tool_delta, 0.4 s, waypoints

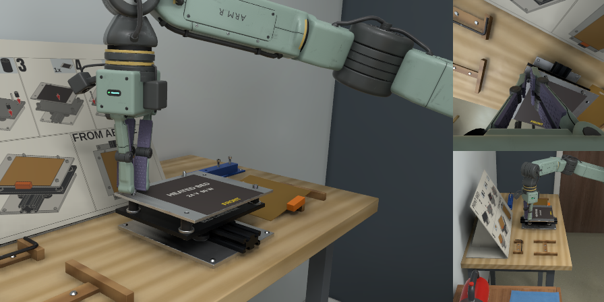R -125 173 588, 0 100 0, 25 0 97, 6. Base. Camera 259, 1 21 98, 100 -5 0

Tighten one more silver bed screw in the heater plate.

R501499500500500488515 B500500500
